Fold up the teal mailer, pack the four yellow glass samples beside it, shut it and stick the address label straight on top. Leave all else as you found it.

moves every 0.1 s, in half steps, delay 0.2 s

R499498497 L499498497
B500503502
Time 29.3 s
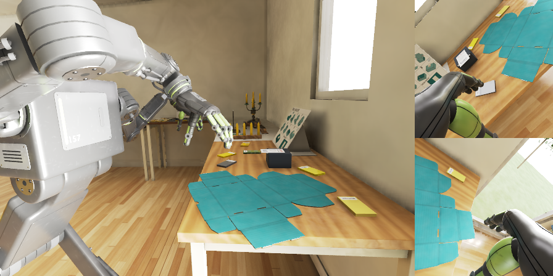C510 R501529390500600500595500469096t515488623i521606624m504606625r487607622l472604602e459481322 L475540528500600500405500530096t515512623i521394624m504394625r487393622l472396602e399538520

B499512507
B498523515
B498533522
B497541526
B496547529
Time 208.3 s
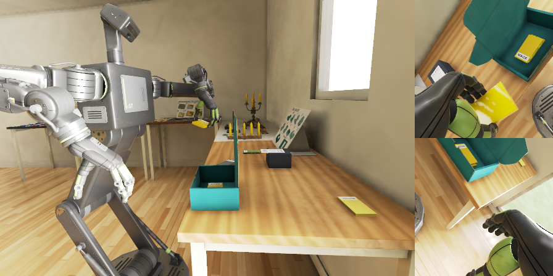C510 R439553366484598494594517530084t515497625i521596626m504596625r487596622l473597606e353481361 L496528491471594518413466535053t515486625i521417625m504418626r488418622l472422609e502490565

L500502453495492481500e520470447
L499504455495492481500t502483497m499508498e518470443
L501510456491492483500e513472452
L503516460487494483500e508488460
L504518463487496483500
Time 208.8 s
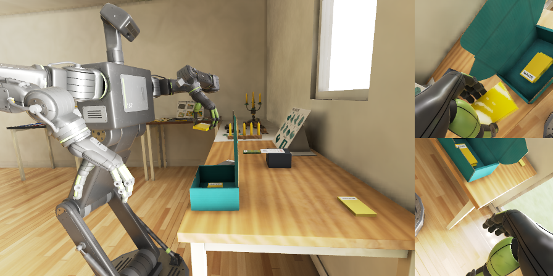C510 R439553366484598495594517530084t515497625i521596626m504596625r487596622l473597606e353480361 L497530476487598512405484528053t516485624i521417625m504418625r488418622l472422609e507481550

L504520458487496483500
L510536445489492487500t499484498r500501500
L515554432491488492500
L518562427493486496500
L518564427497486498500
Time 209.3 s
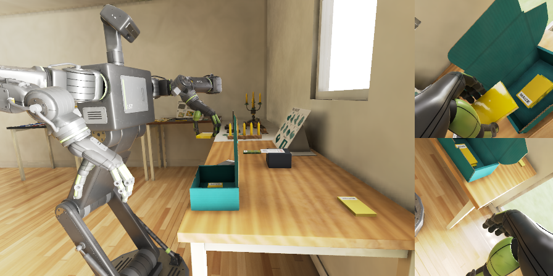C510 R439552366484599494594517530084t515497625i521596626m504596625r487596622l473597606e353481361 L500540461499600501402499522053t516486624i521417625m503418625r488419622l472422609e510487536

L517566429498486499500e492538420
L517568433500486500500
L514578446500488500500
L510588460498492499500
L506594478498496499500
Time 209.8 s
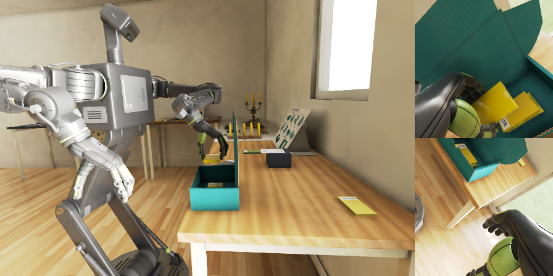C510 R439553366484599495594517530084t515497625i521596626m504596625r487596622l473597606e353480361 L504560442500600500400500510053t516486625i521417625m503418625r488419622l472422609e507499516

L502594492
L500566500
L500534504t499483498i500508500m501508499
L498520503
L498518503
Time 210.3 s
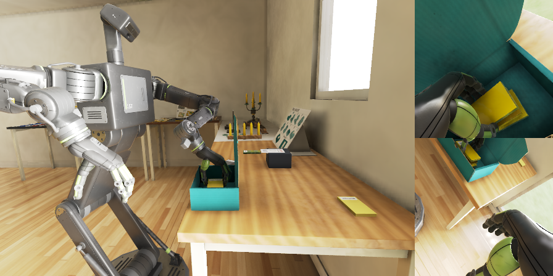C510 R439552366484599495594517530084t515497625i521596626m504596625r487596622l473597606e353480361 L505580438500600500400500508053t516486625i521417625m503418625r488419622l472422609e503512512

L499510502
hold
L498506503
hold
Lt499487498i500505500m500506499
Lt500496500i500502500m500502500r500501500
L498504503t500501500i500499500m500499500r500499500l500499500
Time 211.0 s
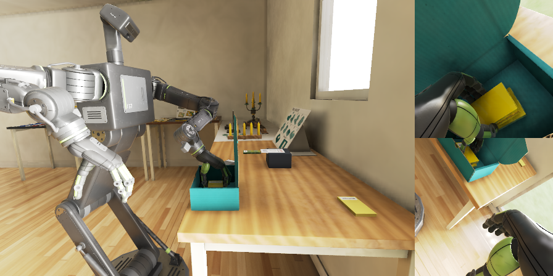C510 R439552366484599495594517530084t515497625i521596626m504596625r487596622l473597606e353480361 L506582438501600499400501508055t515487625i521417626m504418625r487418622l472422609e502513512

L498502503t500503500i500497500m500497500r500496500l500496500
L498500503t500505500i500495500m500495500r500494500l500495500
L498496503t500509500i500492500m500492500r500493500l500489499
L498486503t500507500i500496500m500496500r500496500
L501448503t500503500i500499500
L500412504t500507500i500495500m500494500r500493500l500493498e517450503
L494404517502504501500t500509500i500491500m500491500r500490500l500492497
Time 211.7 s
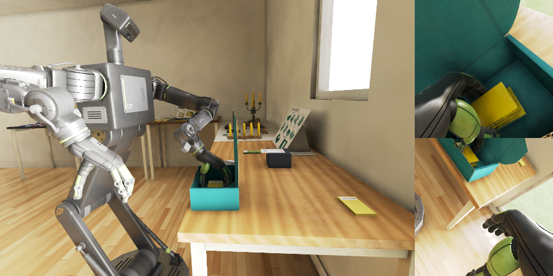C510 R439553366484599495594517530084t515497625i521596626m504596625r487596622l473597606e353481361 L505580438500600500400500508071t515496625i521410626m504410625r487411622l472410608e503511513

L490414532501512503500l500493497
L489436542501522505500
L489456549502532508500
L486470554502536508500
L483476560502536508500l500501500
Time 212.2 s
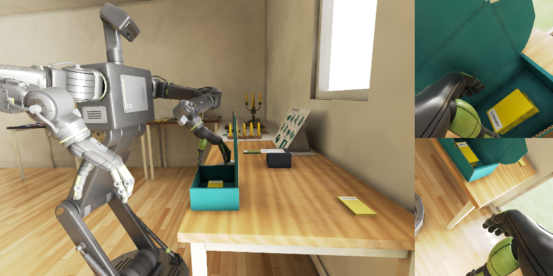C510 R439553366484599495594517530084t515497625i521596626m504596625r487596622l473597606e353480361 L504558445498600501402498520088t515505625i521401626m504402625r487401622l472401605e508499525

L483480562504536509500e500472582
L483482562504536509500l500499500e495468581
L482488564505536508500l500499500
L482494561505534508500
L489496538502520504500
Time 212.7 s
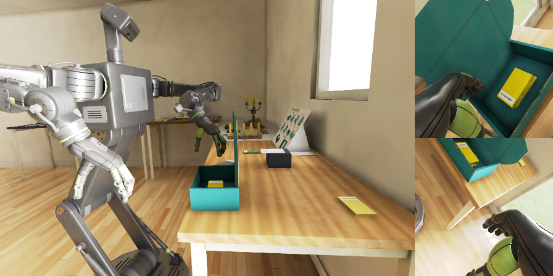C510 R439553366484599495594517530084t515497625i521596626m504596625r487596622l473597606e353481361 L499553462491599506416489552088t515505625i521401626m504402625r487401622l472401605e508492547

L496500514
L499500502500502500500
hold
hold
hold
